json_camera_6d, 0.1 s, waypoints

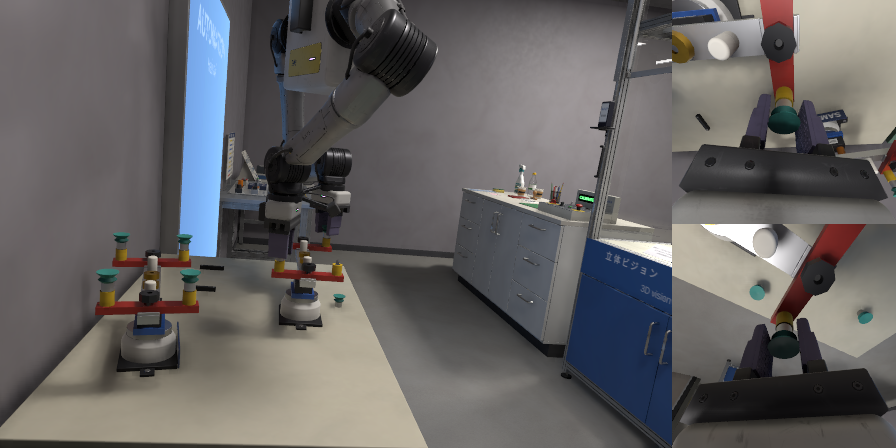R -22 13 1305, -10 98 18, -72 -20 67, 30. L -114 53 1037, -10 98 18, -15 16 -98, 30. Base. Camera 439, 10 -98 -18
{"right": {"position": [-0.022, 0.013, 1.305], "rotation": [-0.688, 0.058, -0.723, -0.718, -0.195, 0.668], "gripper": 0.030}, "left": {"position": [-0.114, 0.053, 1.037], "rotation": [0.984, 0.123, -0.129, -0.148, 0.163, -0.975], "gripper": 0.030}, "base": [0.000, 0.000, 0.000]}

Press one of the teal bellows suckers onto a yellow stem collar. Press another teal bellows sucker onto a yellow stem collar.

{"right": {"position": [-0.024, 0.023, 1.307], "rotation": [-0.697, 0.060, -0.715, -0.710, -0.198, 0.676], "gripper": 0.000}, "left": {"position": [-0.115, 0.061, 1.038], "rotation": [0.985, 0.108, -0.132, -0.148, 0.160, -0.976], "gripper": 0.000}, "base": [0.000, 0.000, 0.000]}
